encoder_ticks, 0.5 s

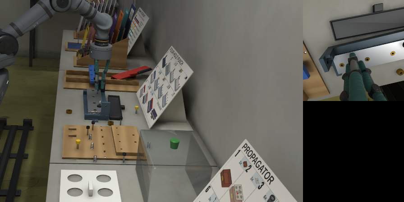R joints -62 37 45 78 -18 66 -23, 537 324 66, 1 0 -100, 50 -87 0, 21. Torso joints 712. Base. Camera 396 -1597 742, 19 92 -35, 98 -16 12
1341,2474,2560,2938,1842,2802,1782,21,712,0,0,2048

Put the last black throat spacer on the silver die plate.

1337,2482,2575,2948,1852,2770,1789,11,712,0,0,2048
